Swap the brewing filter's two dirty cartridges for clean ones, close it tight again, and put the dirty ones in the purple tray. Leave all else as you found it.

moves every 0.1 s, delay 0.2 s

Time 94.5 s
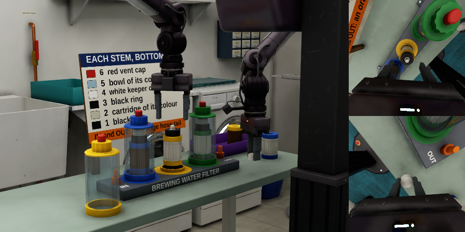C509 R561593642500600500474500596032e611476672 L499560625500600500596500473070e457461572

R477454484e481488505 L476479461500493500500e478475465
R472461479e463489507 L473491455500493500500e477485460
R465468475e452494505 L472499454500493500500e479495455
R459475475 L472503455500494499500e483500452
R454480480 L473505455499494500500e486503451
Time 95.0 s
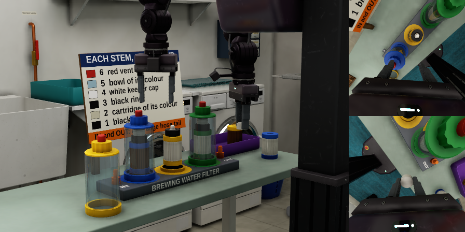C509 R547570632500600500474500596032e599470675 L486550604500600501599500487070e445452550

R451483487e444488493 L473506454499493500500e489503449
R450485493e449481491 L474506455500493500500
R449488498e453480487 L473506455500494500500
R449491500e457485484 L473507454500494500500
R452497501 L475506457500493501500
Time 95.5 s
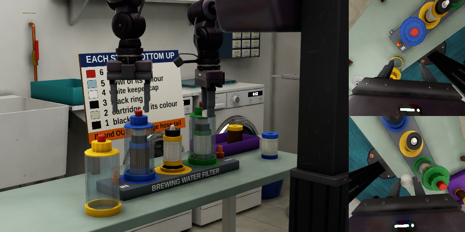C509 R520561626501600500474501596032e570463671 L470554580501600500600499499070e440453520

R457507500 L477505461499493501500
R471514500 L482504469499495500500
R486516501 L488502479500497500500
R496513502 L494500488500498501500
R501506501
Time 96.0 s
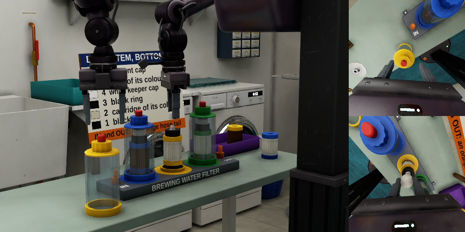C509 R500565626501600499474501596032e556465663 L458557560501600501600499509070e446456495

hold
L501500500
R501499500
hold
hold
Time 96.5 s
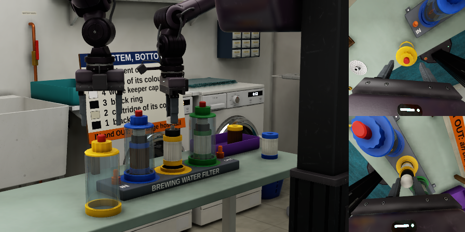C509 R499567627500600499474501596032e556466663 L458557559500600500599500510070e447456493

R503499501 L503498501
hold
hold
hold
hold
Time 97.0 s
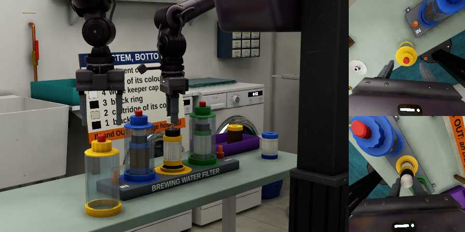C509 R500567627500600499473501596032e556466663 L458557560500600500599500510070e447456493

R501502499 L500508498
R502505499 L500517497
R502507499 L501524497
R501506500 L501526499
R501506500 L501522500e497511507
R501507499 L501515500
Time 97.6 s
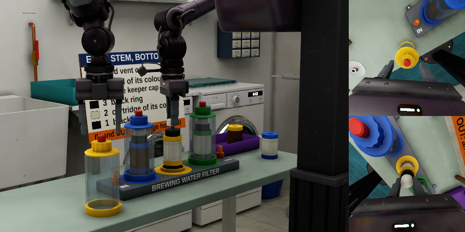C509 R500569627500600500474500596032e556467662 L458565559500600500599500510070e445459496

R502507499 L502507499
R502507499
R502509499500500500500
R502511499
hold
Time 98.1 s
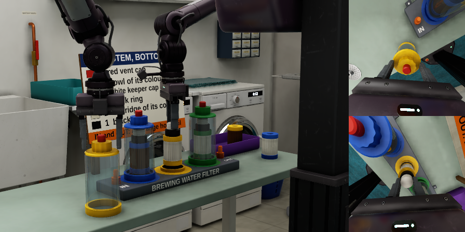C509 R500571627500600500474500596032e555469662 L458571559500600500599500510070e445461497

hold
R502507499
R502504499e498499499
R501501499 L500499500
R501498499
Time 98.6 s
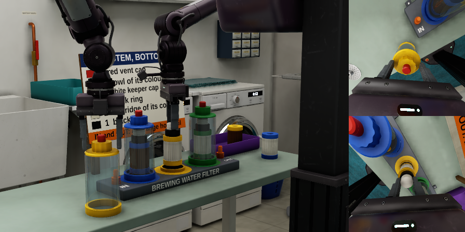C509 R500571627500600500474500596032e555468662 L458571559500600500599500510070e445461497

hold
hold
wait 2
R501498499499500500526 L502499500500500500460
L501499500500500500460
L501499500500500500460
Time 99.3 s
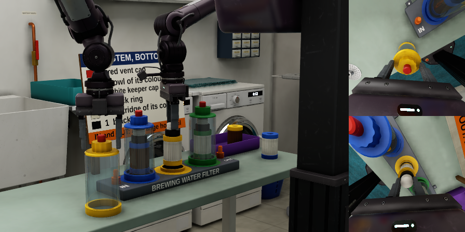C509 R500571627500600500474500596032e555468662 L458571559500600500599500510070e445461497

L501500500500500500460
L502500500500500500460
L501500499500500500490
R502499500500500500500 L501500499500500500490
L501500500500500500490
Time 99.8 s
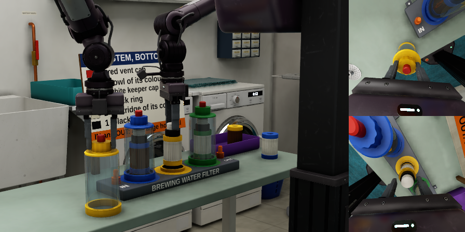C509 R500571626500600500474500596058e555468662 L457571559500600500599500510046e445461497

R502495500 L502495500
R502487501 L502487500500499500500
R505476502 L503474501500498500500
R512467504 L506462502500498500500
R522466509 L512455505500497500500
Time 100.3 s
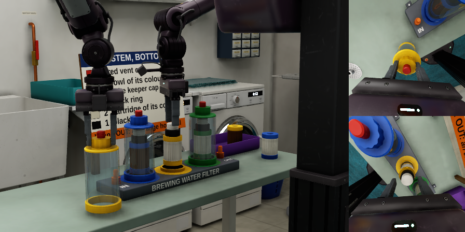C509 R500565627500600500474500596058e557465664 L458565559501600500599499512046e446460495

R535472515 L518453508500497501500
R543480520 L525455512500497500500
R547487522e544487516 L531459516500497500500e492484524
R548491522e547488513 L536464518500497500500e490475535
R548493522 L539469519500497500500e491466543
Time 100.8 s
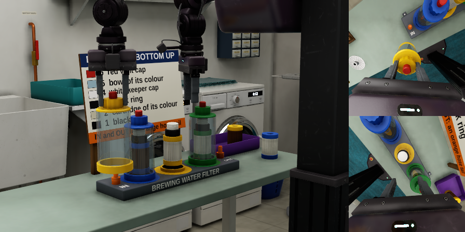C509 R519551636500600500474500596058e576456673 L468541564500600501598500517046e445454497

R549494522 L541474520500497500500e495461550
R549493521 L542477523500497500500e497472555
R546493520 L538478529500497499500e502479556
R542494519 L531479537500497499500e510470555
R534496515 L522481543500497499500e516467550
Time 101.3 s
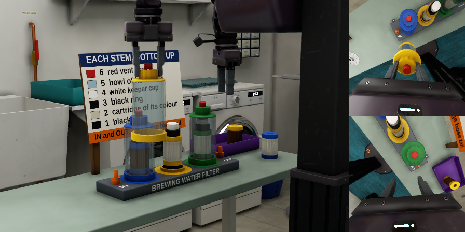C509 R545547648500600500473500596058e608453675 L489527577500600500597500523046e443437525

R524497510 L514482547500497500500e516477544
R513498505 L509483549501497500500e516487540
R504499501 L506485549501497500500e516491537
R500499499 L505489549501497500500e518494537
L505494550501497500500e519498537
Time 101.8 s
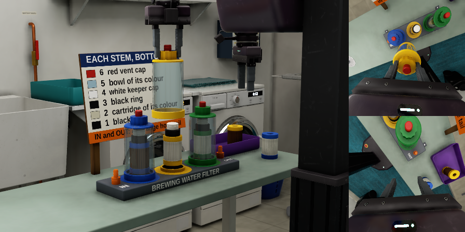C509 R556546653500600500473500596058e622453672 L497517603500600499596500528046e452425550

L506502545501497500500e519503535
L505512537501497500500e516509531
L503518525501498500500e511512524
L501518511501499500500
L499513501501499500500
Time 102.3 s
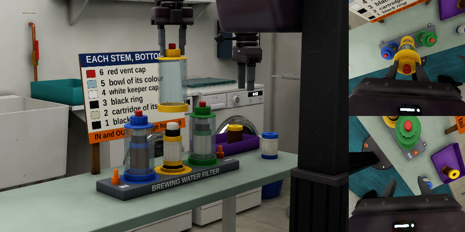C509 R556546654500600500474500596058e622453672 L500521627500600500594500533046e461427567

hold
hold
L501499498
hold
hold
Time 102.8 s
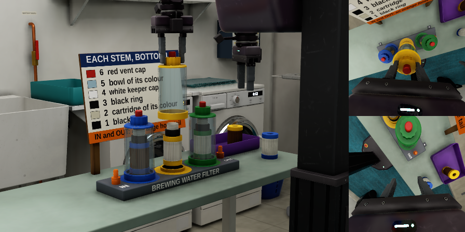C509 R556546653500600500473500596058e622453672 L500524627500600501594500534046e461429569

hold
R499499498 L498499497
hold
hold
hold
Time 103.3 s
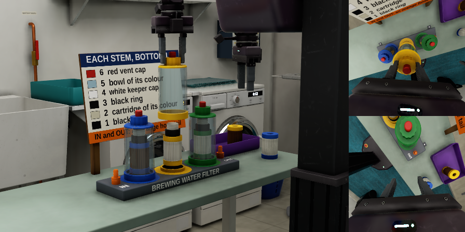C509 R556546653500600500474500596058e622453672 L500525627500600500594500534046e461430568

hold
L500508498
L500518498
L500529498
L500537498e501520511
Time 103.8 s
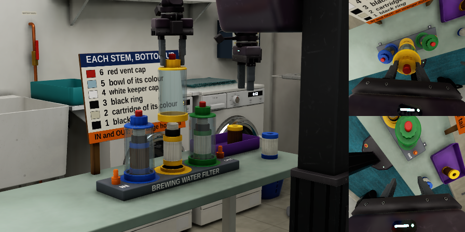C509 R556546653500600500474500596058e622453672 L500529627500600500594500534046e461432570

L500542498e502522512
L501543498e503524512
L501540498
L500533498
L500523498
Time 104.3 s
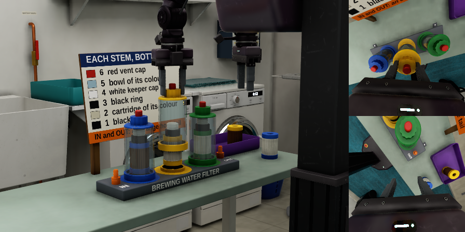C509 R556546653500600500474500596058e622453672 L500552627500600500594500534046e461444575

L499515498
L500511498
L500509499
hold
hold
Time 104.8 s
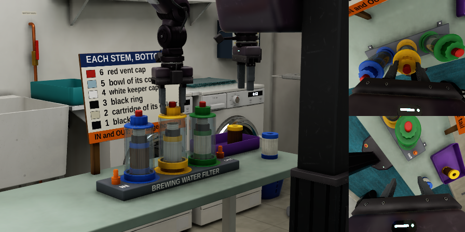C509 R556546653500600500474500596058e622453672 L500561627500600500594500534046e462451577

hold
L500502499500523500500e506493505
L500502499500546500500
L500502499500553500500e512484508
L500502499500554500500
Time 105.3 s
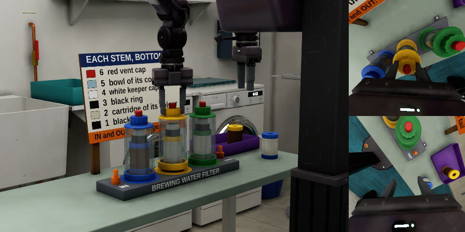C509 R556546653500600500474500596058e622453672 L500561627500600500600500501046e464447578

L500502499500555500500
L500502498500555500500e508493505
L500502498500555500500e504499503
L500502498500555500500e502501502
L500502498500554500500e502502502
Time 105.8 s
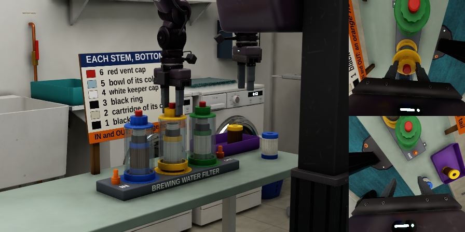C509 R556546653500600500474500596058e622453672 L500561627500600500552500415046e468441581

R500499498 L500502498500554500500e503502503
L500502498500555500500e503502503
L500502498500555500500e503502503
L500502498500555500500e500504501
L500502498500555500500e498505500
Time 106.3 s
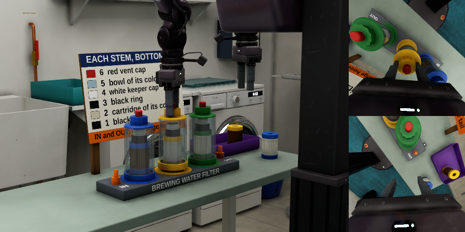C509 R556546653500600500474500596058e622453672 L500561627500600500453500412046e469440581

L500502498500554500500e500503501
L500502498500554500500e502501502
L500502498500555500500e502501502
L500502498500555500500e502501502
L500502498500555500500e502502502
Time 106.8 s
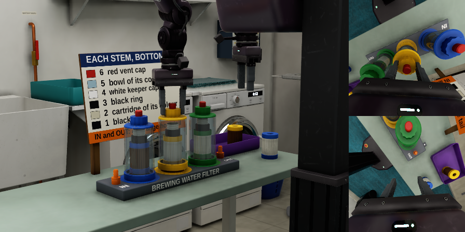C509 R556546653500600500474500596058e622453672 L500561627500600500400500495046e469441581

L500502498500554500500e500504501
L500502498500554500500e498505500
L500502498500555500500e502501502
L500502498500555500500e501500501
L500502498500555500500e500504501
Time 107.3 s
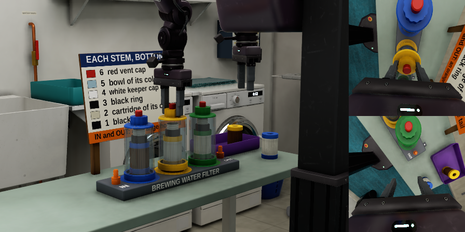C509 R556546653500600500474500596058e622453672 L500562627499600500445500583046e469440582

L500502498500555500500
L500502498500554500500e509493505
L500502499500554500500
L500502498500551500500
L500502498500532500500
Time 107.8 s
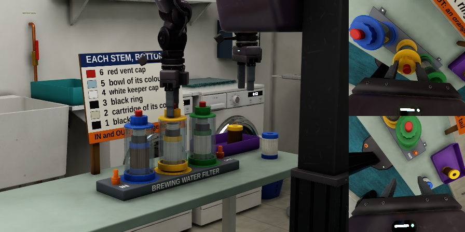C509 R556546653500600500474500596058e622453672 L500562627500600500543500590046e472437583

L500502499500511500500
hold
hold
L500499499
hold
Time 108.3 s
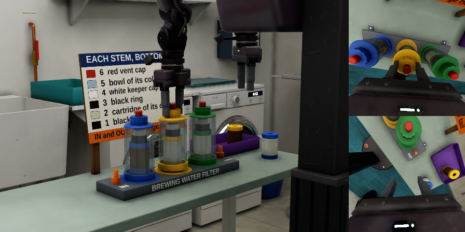C509 R556546653500600500474500596058e622453672 L500562627500600500566500575046e475435584

hold
hold
L500499498
hold
hold
hold
L500499498500500500520
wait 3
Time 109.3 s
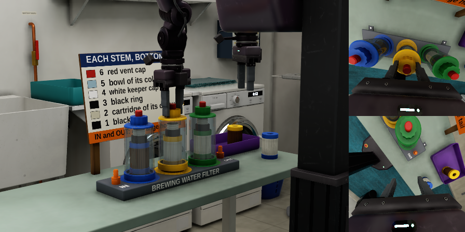C509 R556546653500600500474500596058e622453672 L500562627500600500566500575046e474435584

hold
hold
L500500499500495500500
L500501499500477500500
L500502499500459500500
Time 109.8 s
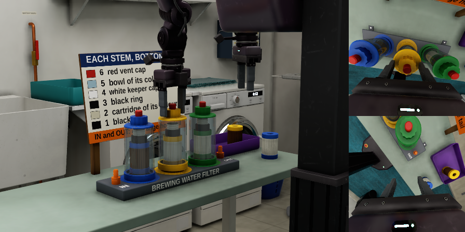C509 R556546653500600500474500596058e622453672 L500562627500600500566500575066e474435583

L500501499500451500500
L500500498500449500500
L500499498500449500500
L500499499500450500500
L500499498500450500500
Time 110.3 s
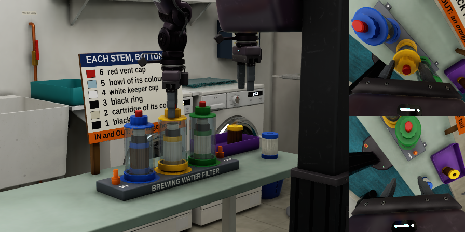C509 R556546653500600500474500596058e622453672 L500562627500600500490500599066e467443581

L500499498501450500500
L500499499500450500500
L500500498500449500500
L500500498500449501500e496515497
L500499498500450500500
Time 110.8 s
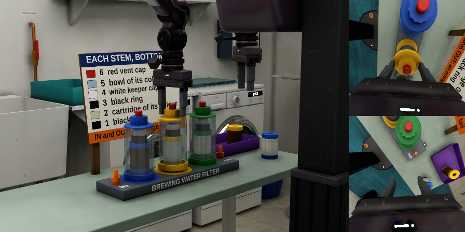C509 R556546653500600500474500596058e622453672 L500562627500600500412500548066e461453577

L500499499500450500500
L500499499500450500500
L500499498500449500500
L500499498500449500500e498511497
L500500499500450500500
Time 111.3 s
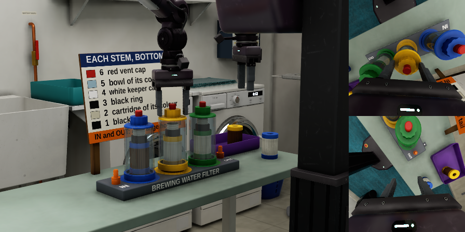C509 R556546653500600500474500596058e622453672 L500562627500600500411500455066e459461574

L500500499500450501500
L501500498500450500500e500507499
L500499499500449500500e501502501
L500498499500449500500e501502501
L501499498500450500500e501501501
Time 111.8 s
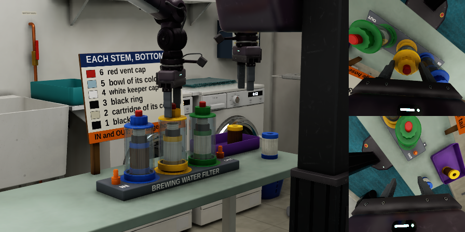C509 R556546653500600500473500596058e622453672 L500562627500600500486500401066e458465573

L500499498500450500500e500500500
L500499498500454500500e500498500
L500499499500473500500
L500500499500491500500
hold
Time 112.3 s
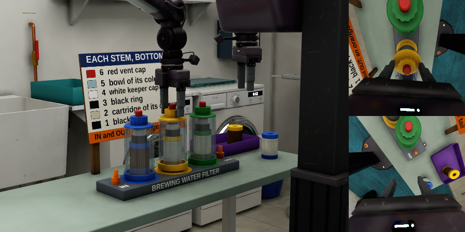C509 R556546653500600500474500596058e622453672 L500562627500600500569500427066e458465573

hold
L500499498500501500460
L500499498500501500460
L500499498500500500460
hold
L500499499501500500460
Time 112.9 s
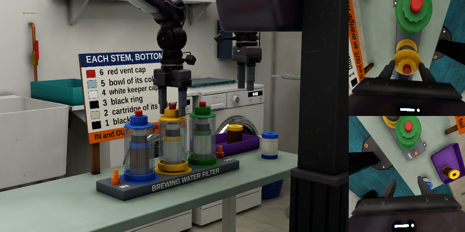C509 R556546653500600500474500596058e622453672 L500562627500600499571499429059e458466573

L500499499501500500490
L500499499501505500490
L500499499501525500490
L500499499501544500500e504486507
L500500499501552500500
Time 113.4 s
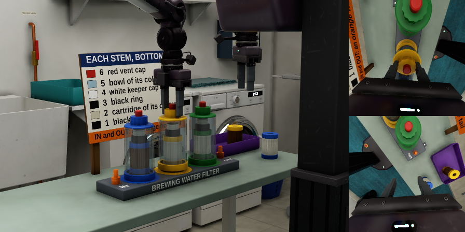C509 R556546653500600500474500596058e622453672 L500562627500600499565499424046e458464573

L500500499501553500500
L500500499501553500500
L500500499501553500500e505482506
L500500498501553500500
L500500498501553500500
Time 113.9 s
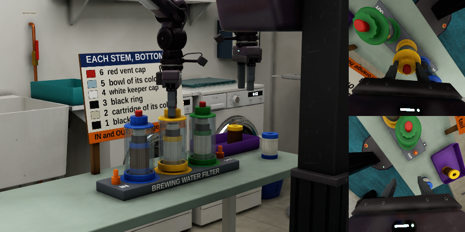C509 R556546653500600500474500596058e622453672 L500562627500600499472499404046e461455576

L500500498501553500500
L500500498501553500500
L500500498501553499500e511483507
L500500498500553499500
L500500498500553499500
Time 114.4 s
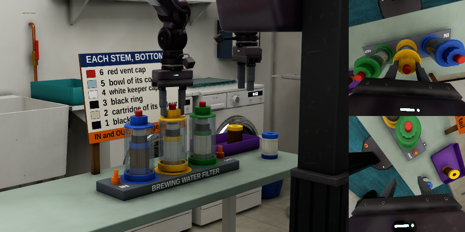C509 R556546653500600500474500596058e622453672 L500562627499600499404499474046e465446580

L500500498500553499500
L500500498500553500500e505495503
L500500498500553500500e499503500
L500500498500553500500e497505499
L500500498500553500500e501500501
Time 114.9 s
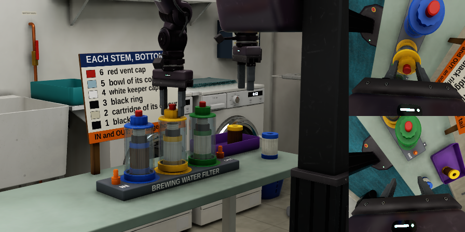C509 R556546653500600500474500596058e622453672 L500562627499600500427499568046e469441581

L500500498500553500500e503499502
L500500498500553500500
L500500499500553500500
L500500499500548500500
L500499499500529500500
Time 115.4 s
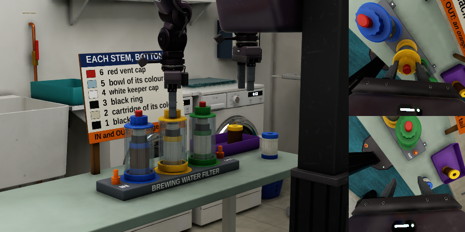C509 R556546653500600500474500596058e622453672 L500562627500600500520500598046e472438583

hold
hold
hold
L500499498500500500520
hold
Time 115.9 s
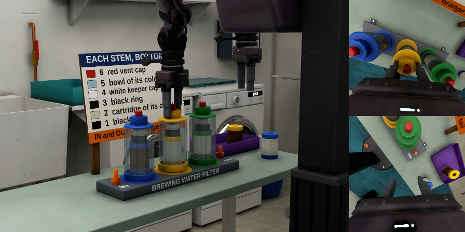C509 R556546653500600500474500596058e622453672 L500562627500600500553500585046e474436583

hold
hold
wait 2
L500500499500495500500
L500500499500475500500
L500499499500455500500
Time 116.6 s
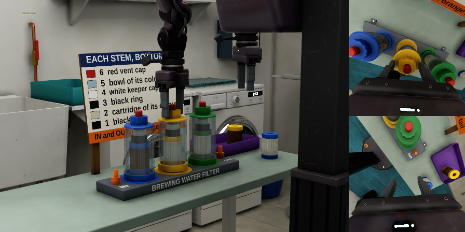C509 R556546653500600500474500596058e622453672 L500562627500600500552500585066e474436583

L499499498500447500500
L499500498500446500500
L500500498500446500500
L501500499500446500500
L500499499500446500500
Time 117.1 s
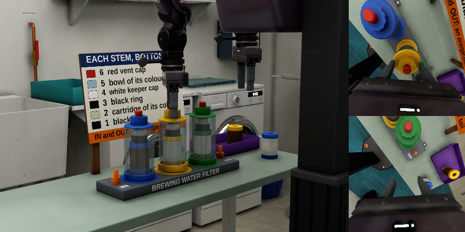C509 R556546653500600500474500596058e622453672 L500562627500600500468500595066e466445580

L500499498500446500500
L500500498500446500500
L500500499500447501500
L500499499500447501500
L500499498500446500500
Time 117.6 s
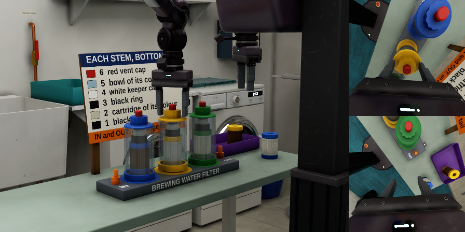C509 R556546653500600500474500596058e622453672 L500562627500600499402500521066e461455577

L500500498500446500500e496515495
L500500499500446500500
L500499499500446500500
L500499498500446500500
L500500498500446500500e500507499
